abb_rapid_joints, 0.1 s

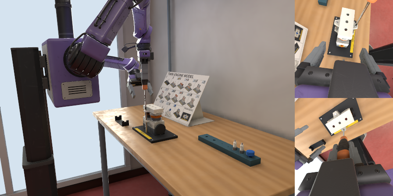R joints 149 14 53 111 -15 -75 103, 387 -20 294, 0 1 -100, -31 -95 -1, 29. L joints 90 66 80 120 -45 -56 -38, 429 101 186, -1 -71 -71, -100 2 0, 94. Torso joints 796. Base. Camera -106 -1069 416, 43 88 -19, 90 -44 -4
T_ROB_R: MoveAbsJ [148.7,13.9,52.7,111.0,-15.5,-75.0,103.0], vmax, fine, tool0;
T_ROB_R: g_MoveTo 28.7;
T_ROB_L: MoveAbsJ [90.2,65.9,79.8,119.7,-45.4,-56.3,-37.5], vmax, fine, tool0;
T_ROB_L: g_MoveTo 93.5;
Set_torso [796.1];
Set_base [0.0,0.0,0.0];

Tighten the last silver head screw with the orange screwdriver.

T_ROB_R: MoveAbsJ [156.8,7.0,45.6,111.0,-5.8,-69.4,129.6], vmax, fine, tool0;
T_ROB_R: g_MoveTo 1.4;
T_ROB_L: MoveAbsJ [90.2,66.0,79.8,119.8,-45.4,-56.3,-37.5], vmax, fine, tool0;
Set_base [-0.1,0.1,0.0];
